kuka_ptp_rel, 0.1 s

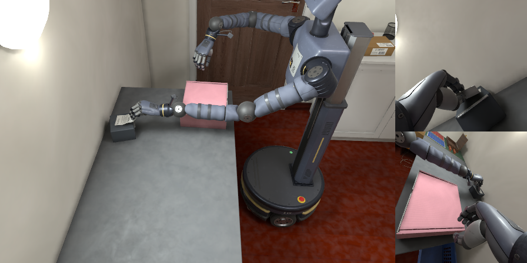R joints 70 51 -64 104 87 -63 -11, 545 -146 977, 4 6 -100, 52 85 7, 30, tips 15 25 124, 21 69 125, 4 70 125, -12 70 122, -27 72 109. L joints 51 -2 0 40 -48 -6 47, 866 198 914, 76 3 -64, -64 -4 -77, 0, tips 16 -44 122, 21 -55 124, 4 -55 125, -12 -50 120, -28 -55 109. Torso joints 664. Base. Camera 518 1270 1879, 3 -71 -70, -100 -5 1

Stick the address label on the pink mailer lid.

R: GRIP(29.9)
L: PTP_REL {A1 0.34, A2 0.64, A3 -1.72, A4 0.02, A5 1.70, A6 -0.87, A7 -0.14}
